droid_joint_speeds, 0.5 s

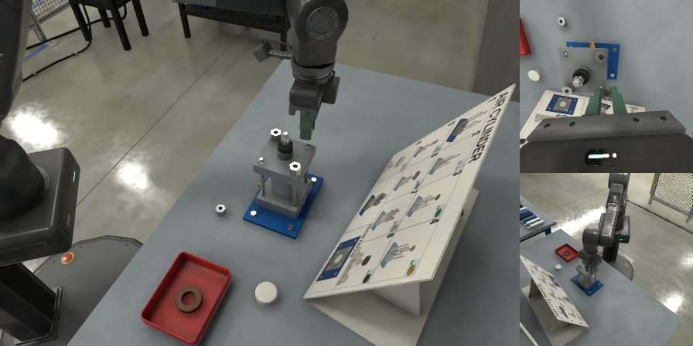R joints 5 50 54 0 77 -154, 688 -123 181, 0 0 -100, 52 85 0, 18. Torso joints 442. Base. Camera 501 -616 660, 12 64 -76, 97 -23 -4

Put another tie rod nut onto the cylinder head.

[0.04, 0.04, 0.03, 0.01, -0.08, -0.38, 1.00, 0.000, 0.000, 0.000, 0.000]
